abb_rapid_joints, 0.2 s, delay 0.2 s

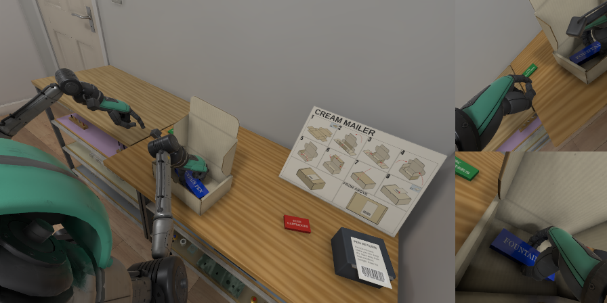R joints 29 4 -47 94 -13 -89 60, 495 4 783, -1 0 -100, 96 -27 -1, 42, tips 15 16 125, 24 73 125, 6 74 125, -10 43 56, -22 41 51. L joints -3 28 9 134 30 -84 6, 423 268 887, 5 0 -100, -99 15 -5, 0, tips 33 -78 94, 28 -110 122, 5 -40 64, -10 -37 59, -22 -37 55. Torso joints 257. Base. Camera 96 -361 1354, 67 41 -62, 60 -79 14
T_ROB_R: MoveAbsJ [29.1,4.0,-46.6,93.9,-13.0,-89.2,60.2], vmax, fine, tool0;
T_ROB_R: g_MoveTo 42.5;
T_ROB_R: Set_thumb [15.3,16.0,124.7];
T_ROB_R: Set_index [23.7,73.4,125.3];
T_ROB_R: Set_middle [6.3,73.5,125.1];
T_ROB_R: Set_ring [-9.7,42.9,56.2];
T_ROB_R: Set_little [-21.8,41.4,50.7];
T_ROB_L: MoveAbsJ [-2.6,27.6,8.8,134.1,29.8,-83.7,5.8], vmax, fine, tool0;
T_ROB_L: g_MoveTo 0.0;
T_ROB_L: Set_thumb [32.7,-77.8,94.4];
T_ROB_L: Set_index [28.5,-109.6,121.7];
T_ROB_L: Set_middle [5.5,-40.1,64.0];
T_ROB_L: Set_ring [-9.6,-37.4,58.9];
T_ROB_L: Set_little [-21.9,-37.5,54.7];
Set_torso [256.6];
Set_base [0.0,0.0,0.0];

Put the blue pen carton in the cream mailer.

T_ROB_R: MoveAbsJ [29.1,4.1,-46.7,93.9,-13.0,-89.1,60.2], vmax, fine, tool0;
T_ROB_R: g_MoveTo 59.3;
T_ROB_R: Set_thumb [15.3,8.7,124.4];
T_ROB_R: Set_index [23.7,83.3,125.4];
T_ROB_R: Set_middle [6.4,83.4,125.1];
T_ROB_R: Set_ring [-9.7,41.2,59.3];
T_ROB_R: Set_little [-21.8,40.9,53.2];
T_ROB_L: Set_thumb [32.7,-78.1,94.9];
T_ROB_L: Set_index [28.3,-110.1,120.9];
T_ROB_L: Set_middle [5.5,-39.7,64.8];
T_ROB_L: Set_ring [-9.7,-37.4,58.8];
T_ROB_L: Set_little [-21.8,-37.5,54.7];
Set_base [-0.1,0.0,0.0];
